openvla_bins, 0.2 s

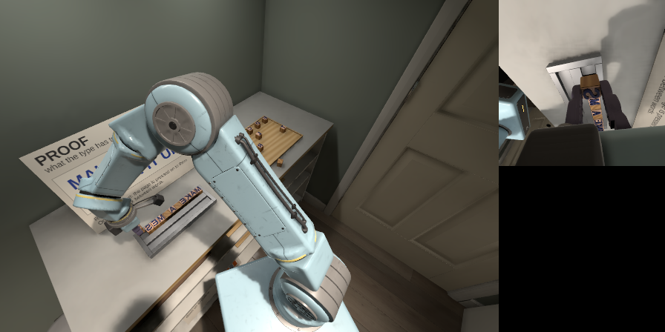R -331 191 586, 0 66 75, -74 -50 44, 25. Head -18 49. Camera 645, 0 -66 -75

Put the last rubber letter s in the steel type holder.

128 133 134 128 128 128 0 128 128
